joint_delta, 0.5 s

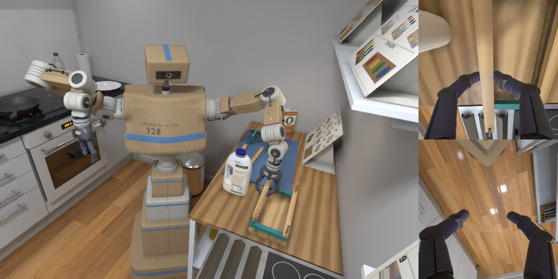R joints 153 46 -118 125 -84 43 124, 294 -312 257, 1 0 -100, 80 61 0, 62, tips 0 -40 146, 0 39 147. L joints -47 138 29 91 -58 31 6, 409 430 108, -3 -3 -100, 56 82 -4, 15, tips 0 14 145, 0 -18 146. Torso joints 462. Base. Camera 1167 -1 837, -85 17 -50, 16 98 7

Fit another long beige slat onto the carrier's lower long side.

Rt500500500i500500500 L439491501499547455514486t500469482i500547467 B500500500
